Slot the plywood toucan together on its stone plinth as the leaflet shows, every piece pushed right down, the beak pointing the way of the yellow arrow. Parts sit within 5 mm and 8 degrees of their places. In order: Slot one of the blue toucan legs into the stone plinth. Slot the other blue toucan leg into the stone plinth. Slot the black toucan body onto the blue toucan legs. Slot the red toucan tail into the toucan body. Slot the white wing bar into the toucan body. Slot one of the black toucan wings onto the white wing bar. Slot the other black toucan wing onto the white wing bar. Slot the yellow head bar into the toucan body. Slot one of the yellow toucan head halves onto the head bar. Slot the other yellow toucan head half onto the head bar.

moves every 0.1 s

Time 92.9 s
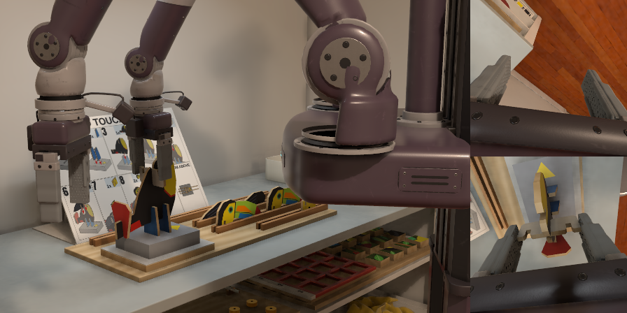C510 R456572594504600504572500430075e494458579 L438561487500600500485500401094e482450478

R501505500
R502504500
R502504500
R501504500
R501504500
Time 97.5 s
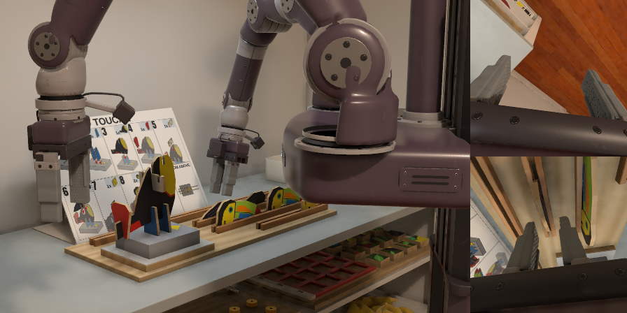C510 R490599655482596480572499431030e518488627 L438561488500600500485500401094e482450478

R495524499
R496519496
R498510496
hold
R501500499
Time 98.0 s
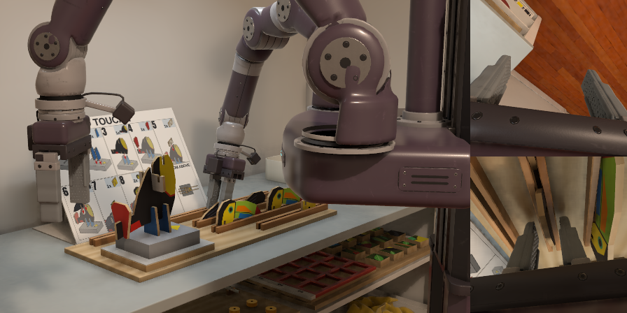C510 R488607655482596481572499431030e517496628 L438561487500600500485500401094e482450478

R501499499500500500470
hold
hold
hold
hold
hold
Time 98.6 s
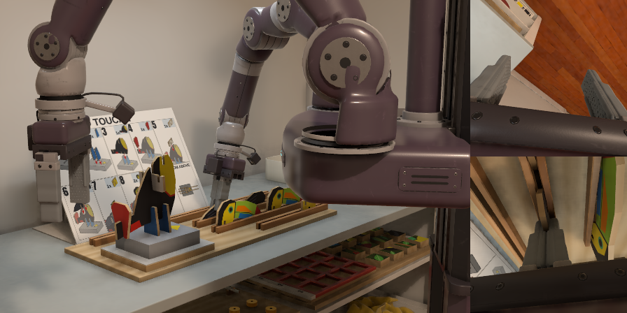C510 R488607655482596481572499431005e517496628 L438561488500600500485500401094e482450478

hold
R501487498
R499474495
R495464485501500498500
R490461475503500497500
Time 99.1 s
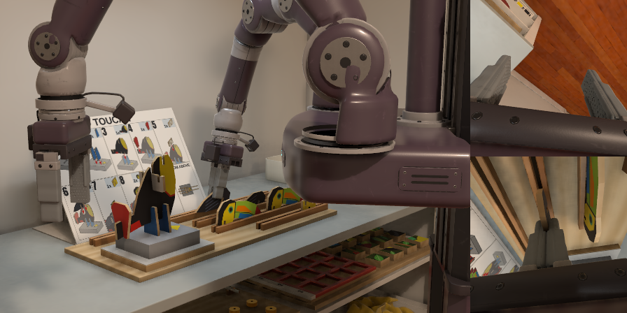C510 R487597651483597483572500430005e516487625 L438561488500600500485500401094e482450478

R486460469504500496500
R483460466504500495500
R481462466504499495500
R480463467505499495500
R478463467505500495500
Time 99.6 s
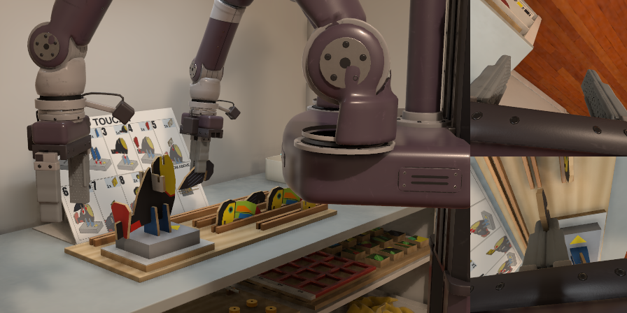C510 R477577635492599492572500431005e509466609 L438561488500600500485500401094e482450478

R477463467505500495500
R475463467505500495500
R474463468504500495500
R475464468504500495500
R475464468505500495500
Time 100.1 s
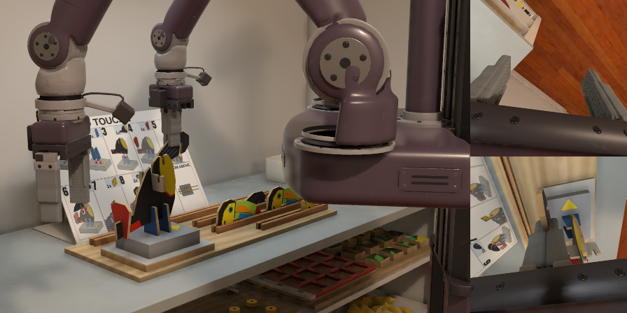C510 R463559618501600501572500431005e505453592 L438561487500600500485500401094e482450478

R476465466505500495500
R478467463505500495500
R481472458505500495500
R487480454505500495500
R497496453504500495500
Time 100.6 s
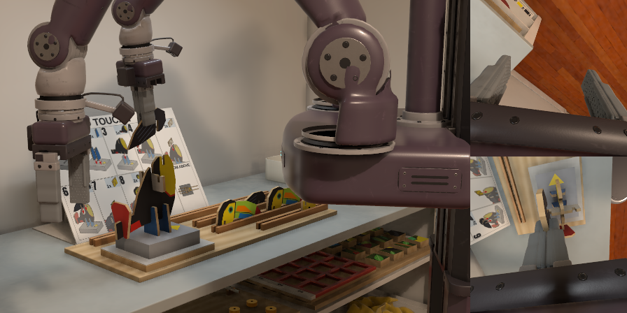C510 R453545598510599511572500431005e502448576 L438561487500600500485500401094e482450478

R505512455504500495500
R508529467504500496500
R508538479504500496500
R505534491503500497500
R503525497503500498500
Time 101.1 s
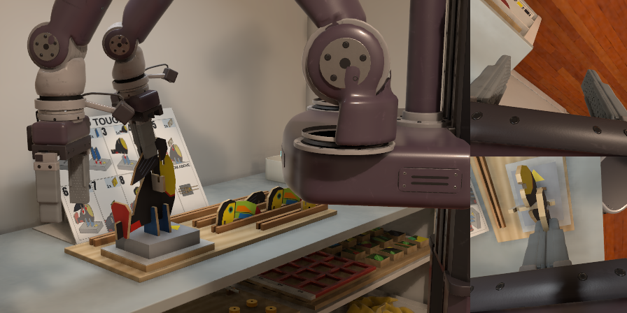C510 R456561585518597518572499431005e494455568 L438561487500600500485500401094e482450478

R502513499
R502504499
hold
hold
hold
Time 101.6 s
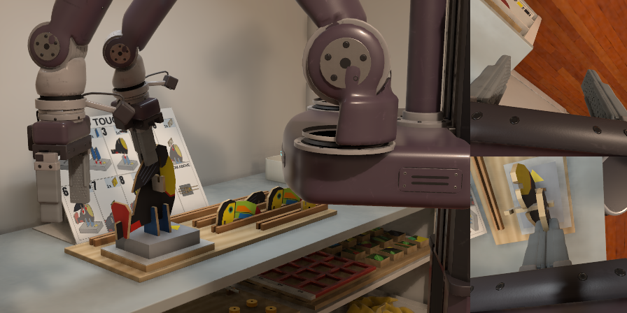C510 R456563585519596519572500431005e493457568 L438561487500600500485500401094e482450478

R500501501
R500502501500499500500
R501504501
R501504500
R501505500
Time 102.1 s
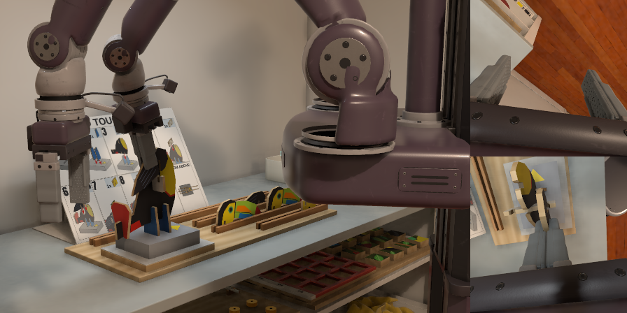C510 R456565585518596519572500431005e492458568 L438561487500600500485500401094e482450478

R501505500
R501505500
R501505500
R501505500
R502505500
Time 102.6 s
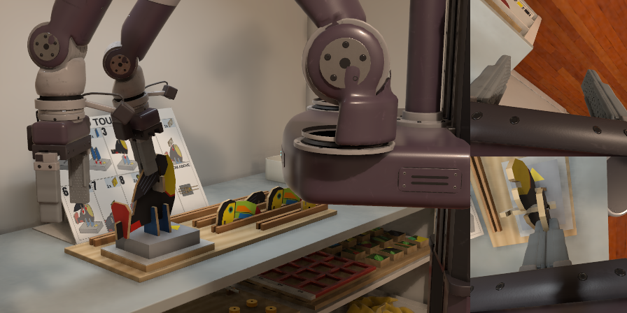C510 R456568585519596519573500431005e490460568 L438561487500600500485500401094e482450478

R502505500
R502505500
R501505500
R501505500
R501505500
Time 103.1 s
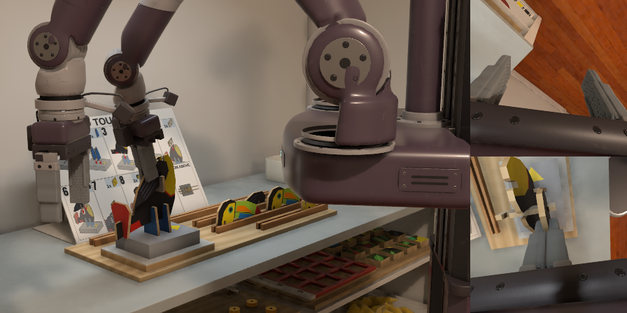C510 R456572586519596519572500431005e489462569 L438561487500600500485500401094e482450478

R501505500
R501505501
R502504501
R502505500
R501505500
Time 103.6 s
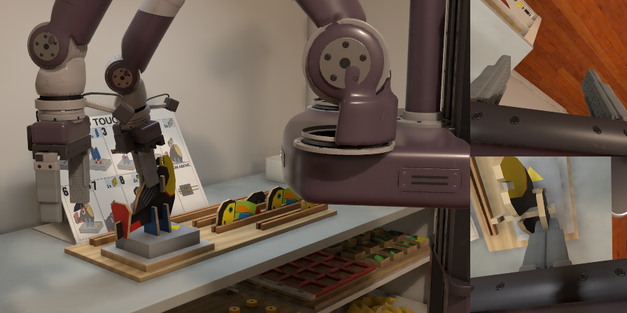C510 R457575586519596519572499431005e488464569 L438561487500600500485500401094e482450478

R501505500
R501505500
R501505500
R501504500
hold
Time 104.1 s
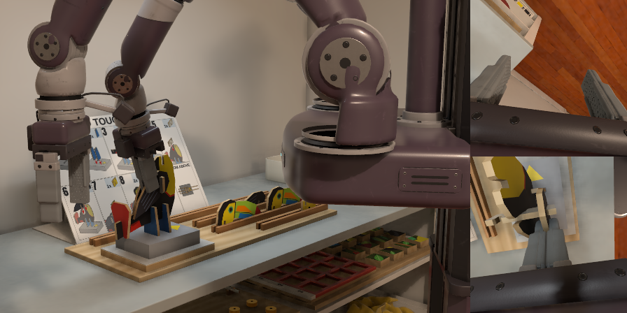C510 R456577586519596519572500431005e487466569 L438561487500600500485500401094e482450478

hold
R501502500
hold
R501501500500500500510
hold
R502500500
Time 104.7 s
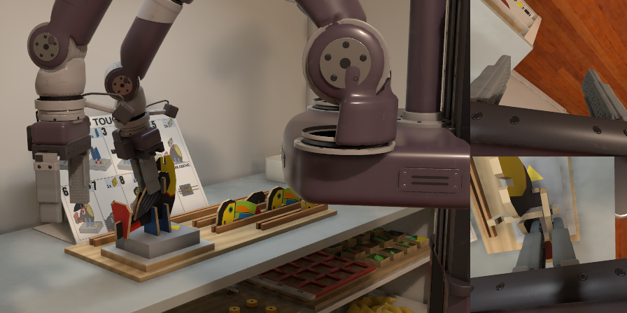C510 R456578586519596520572500431015e487466569 L438561487500600500485500401094e482450478

R502498500499500500500
hold
hold
hold
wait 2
R499487497
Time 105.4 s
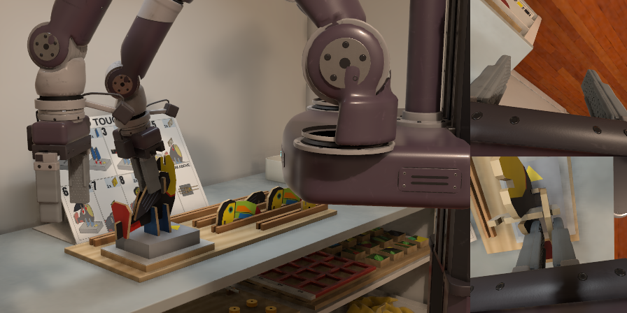C510 R457577586519596519572499431015e487466569 L438561487500600500485500401094e482450478

R497474495
R499466496
R506467499499500501503
R522475504497500502500
R537484509496500504500
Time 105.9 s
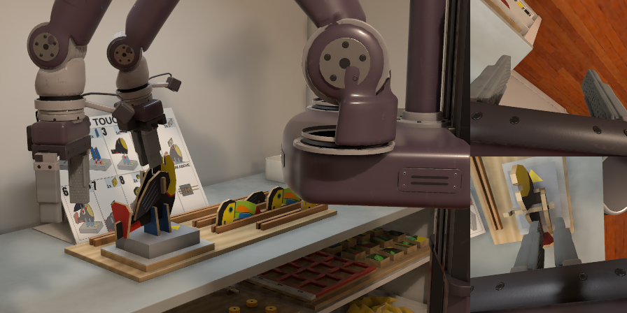C510 R459563585517597517572500431018e495455569 L438561487500600500485500401094e482450478

R544494518495500504500
R544501527495500504504
R537507537495500504500
R530510543495500504503
R524513547495500504500
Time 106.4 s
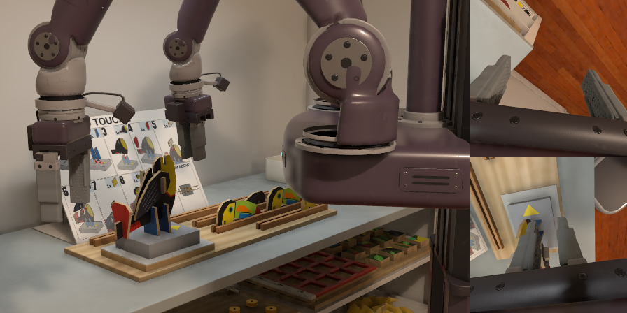C510 R479564600508599508573500431025e508448580 L438561487500600500485500401094e482450478

R520515548496500504500
R518516550496501504500
R517515550496501504504
R517515549496500505500
R518516549496500505500
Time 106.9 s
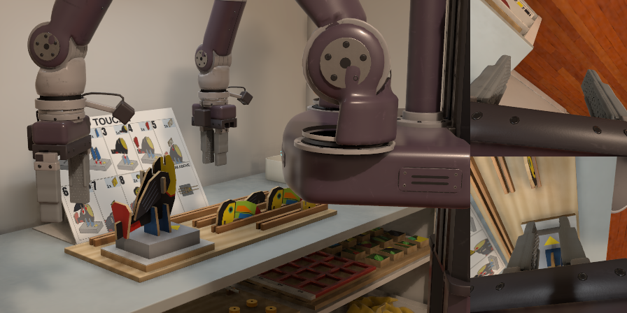C510 R489572625500600498572499431029e513455600 L438561487500600500485500401094e482450478

R520516549496500505500
R522516547497500504500
R524516546497500504500
R525517545496500505500
R527518544496500505500
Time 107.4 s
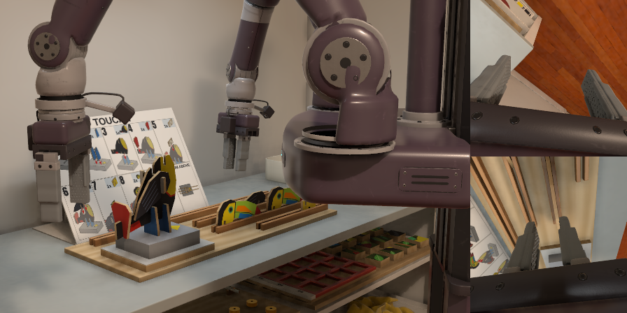C510 R500581650491599489572499431029e522467619 L438561488500600500485500401094e482450478

R528518543496500505500
R528520541496500504500
R527521538497500504500
R521520530498500504500
R514517519498501503500
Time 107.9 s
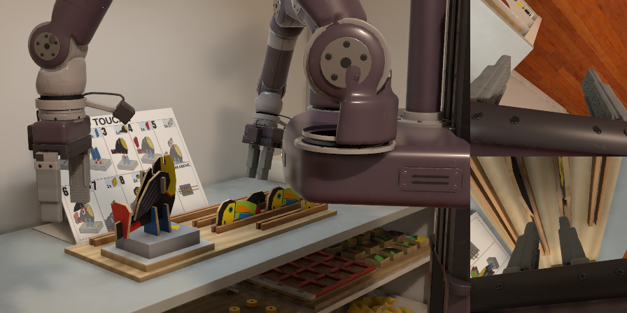C510 R514592670483597482572500431029e533485633 L438561488500600500485500401094e482450478

R507511509
R503504502
hold
hold
R499492504
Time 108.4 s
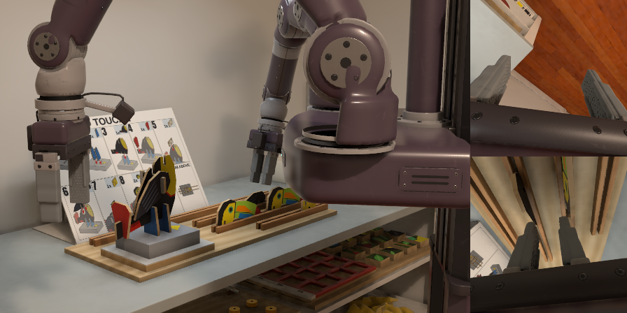C510 R515595672482596481572500430029e535490635 L438561487500600500485500401094e482450478

R498488510
R495499516
R493514518
R492526512
R493530502
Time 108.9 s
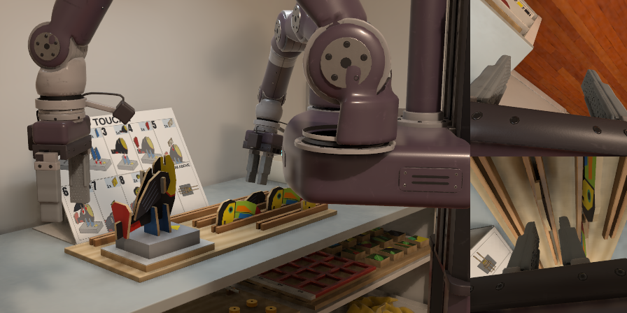C510 R513598680482596480572499430029e533499637 L438561488500600500485500401094e482450478

R495528496
R497521495501500500500
R499511497
R500503498
hold
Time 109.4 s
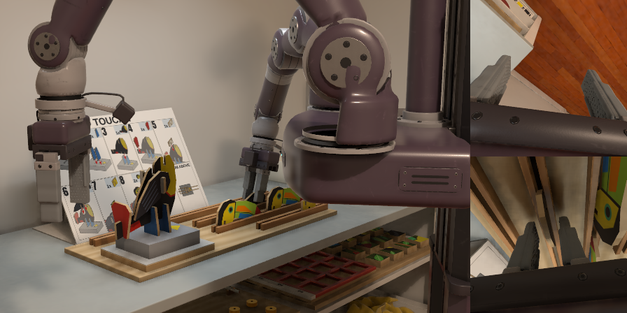C510 R511608678482597481572500430029e532507637 L438561487500600500485500401094e482450478

R501499499500500500471
hold
hold
hold
hold
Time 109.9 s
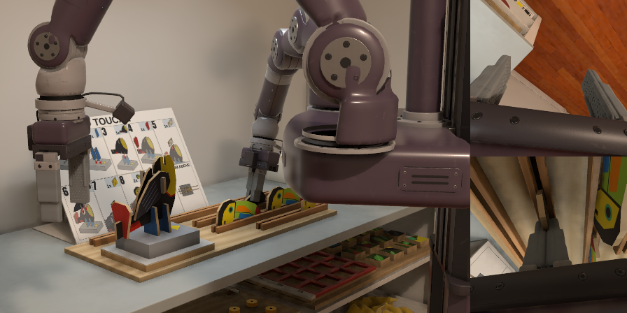C510 R511608678482597481572500430005e532507637 L438561488500600500485500401094e482450478

hold
R500486498
R498473495
R491463486502500498500
R484461475503500497500
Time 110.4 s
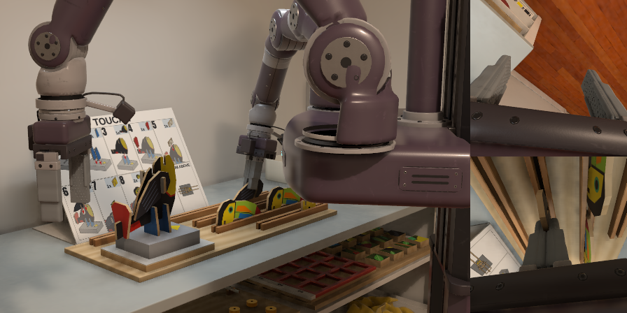C510 R508597675484597484572500430005e531496636 L438561488500600500485500401094e482450478

R478462468504500496500
R475466464504500496500
R474469462504500496500
R473470461504499496500
R473471461504499496500
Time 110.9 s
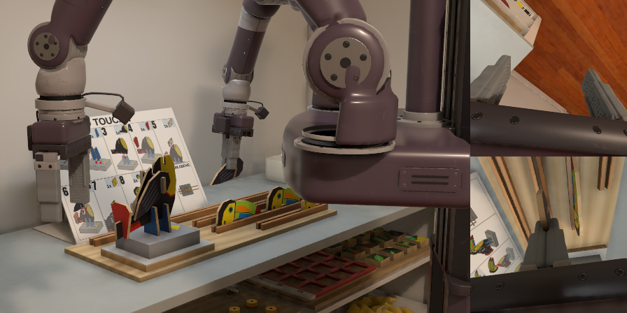C510 R494580657491599492572501431005e520472622 L438561488500600500485500401094e482450478

R473472460504500496500
R473473459504500496500
R472473460504500496500
R473474460504500496500
R473474460504500496500
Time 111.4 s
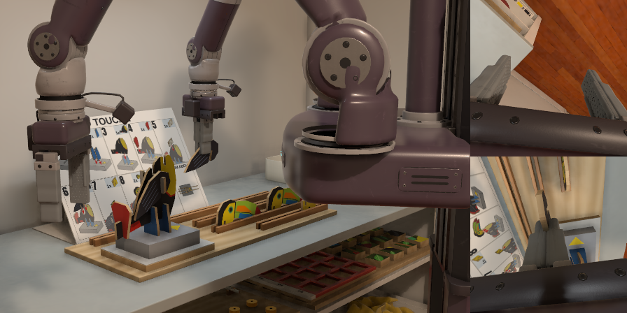C510 R479567637499600501572501431005e511458604 L438561488500600500485500401094e482450478

R473474459504500496500
R473474459504500496500
R472474459504500496500
R472475459504501496500
R471478458504501496500
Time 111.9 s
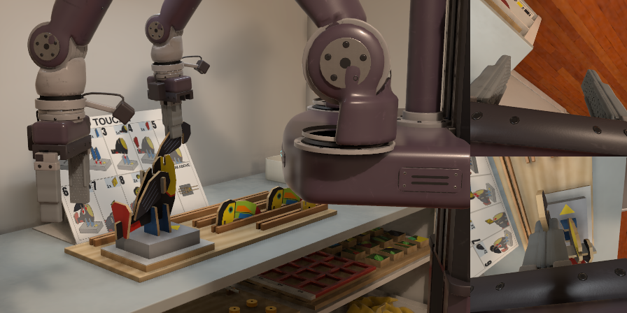C510 R464554616507599509572501430005e505450587 L438561487500600500485500401094e482450478

R470481457504500496500
R470489457504500496500
R471499457505500496500
R476515464504500496500
R482527473504500497500
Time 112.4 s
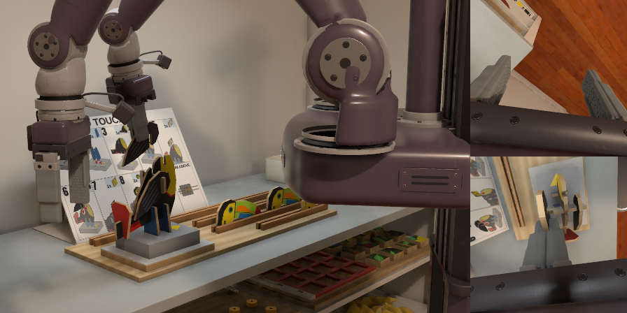C510 R449555596516597517572501431005e495454574 L438561487500600500485500401094e482450478

R491529485503500498500
R497524494502500499500
R500514498501500500500
hold
hold
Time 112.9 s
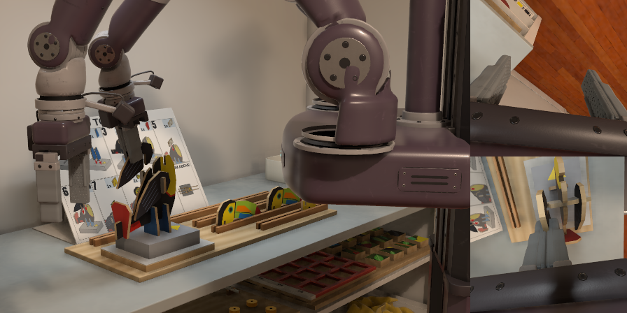C510 R448563594517596520572502431005e488461572 L438561487500600500485500401094e482450478

R501499500
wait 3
R501499500
hold
hold
R501500500
R502502499
R502503499
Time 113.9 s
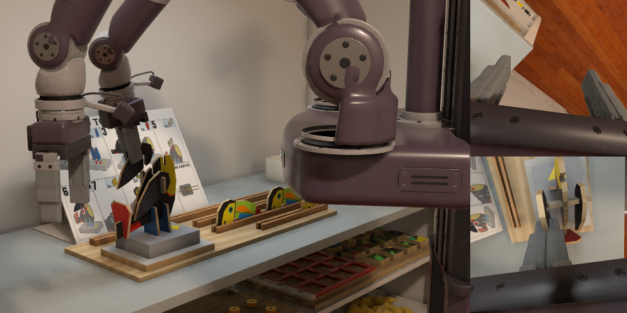C510 R448564594517596520572502431005e488461572 L438561487500600500485500401094e482450478

R501504499
R501504500
R501504500
R501505500
R501505500
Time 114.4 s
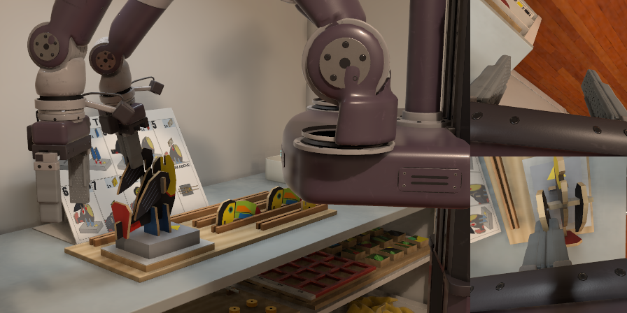C510 R448567594517596520572502431005e487463572 L438561487500600500485500401094e482450478

R501504500
R501504500
R502505500
R502505500
R501504500
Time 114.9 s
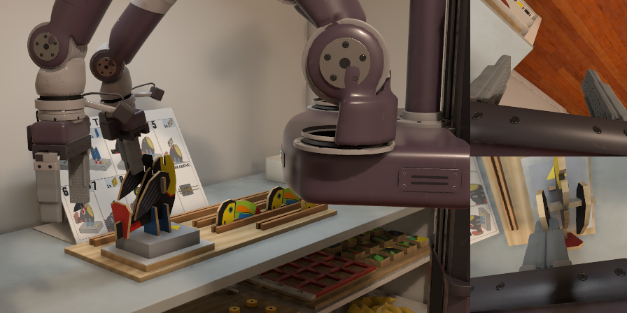C510 R448570594517596520572502431005e486465573 L438561487500600500485500401094e482450478

R501504500
R501505500
R501505500
R501505500
R502504500
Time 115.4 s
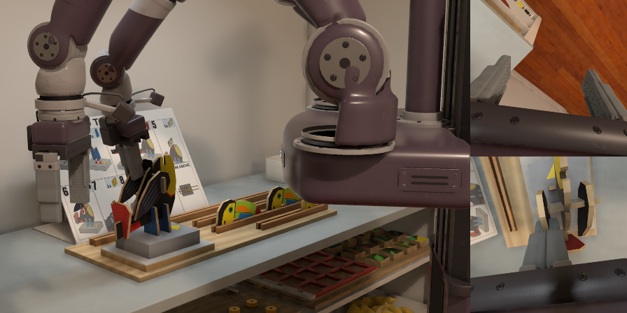C510 R448573594517596520572502431005e485467573 L438561487500600500485500401094e482450478

R502504500
R501504500
R501505500
R501505500
R501505500
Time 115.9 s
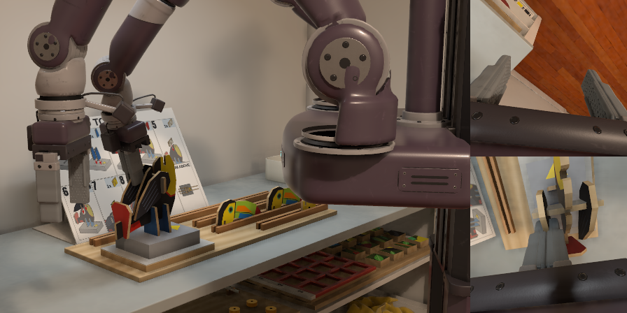C510 R448576594517596520572502431005e484469573 L438561487500600500485500401094e482450478

R501504500
R501503500
hold
hold
R501500500500500500510
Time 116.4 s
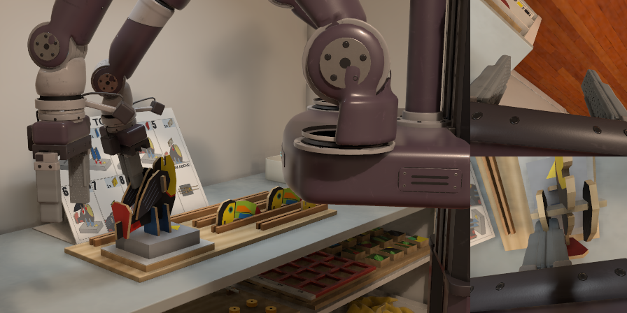C510 R448577594517596521572502431005e484470573 L438561487500600500485500401094e482450478

R501499500
hold
hold
hold
hold
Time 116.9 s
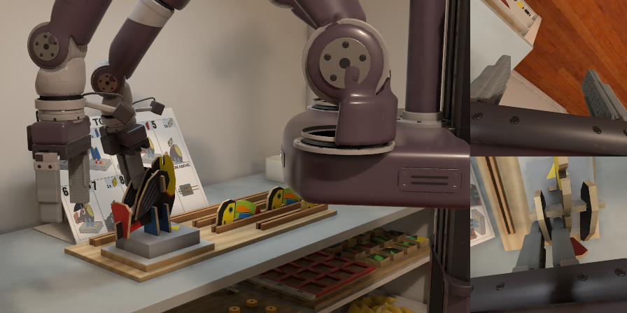C510 R448577594517596521572502431015e484470573 L438561487500600500485500401094e482450478

hold
R499487497
R497473494499501500505
R497459493499504501500
R501452495500508501507
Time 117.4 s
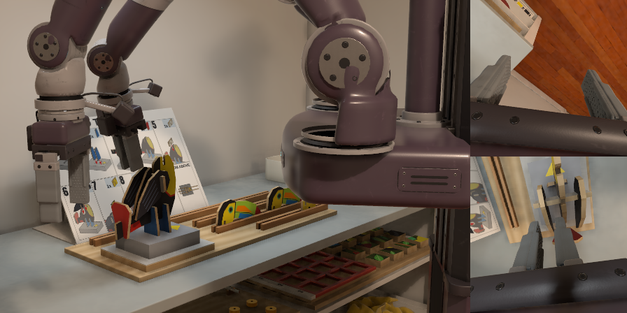C510 R447565592517597519569502428026e487464572 L438561487500600500485500401094e482450478

R510454503500511502500
R522465513500514502507
R533480524499516502500
R540495531499516502507
R542507533500516503500
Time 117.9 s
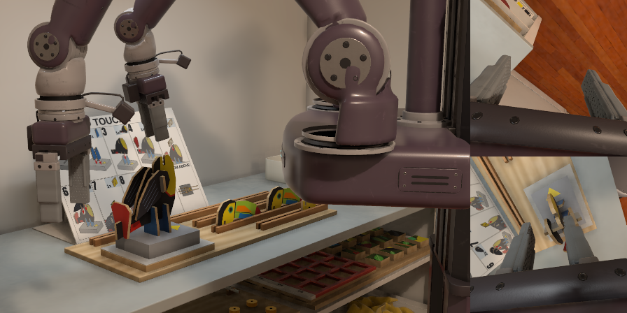C510 R461553602517598514548504413040e499451576 L438561487500600500485500401094e482450478

R542513533500517503507
R541516532500517502500
R540519532500517502507
R540520532500516503500
R540521532500516503507
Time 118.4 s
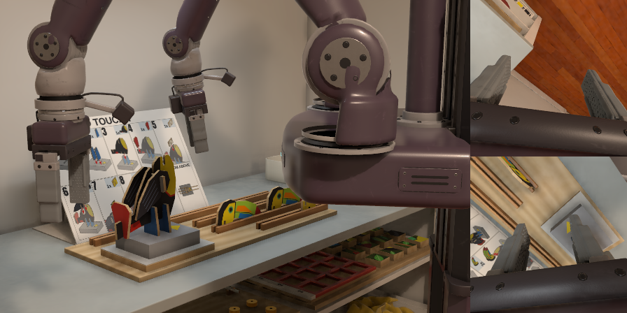C510 R482563619514599508520505402061e508450588 L438561487500600500485500401094e482450478

R541521532501516503500
R541521532501517502507
R540520532501517502500
R539520532500516503504
R540520532500516503500
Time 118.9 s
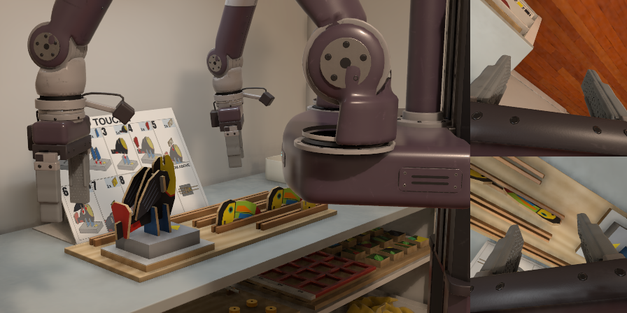C510 R502574635511599504490505401072e516456602 L438561487500600500485500401094e482450478

R540521532501517503500
R540521532501517503500
R540520531501516502500
R540520531501516502500
R540520532501517503500
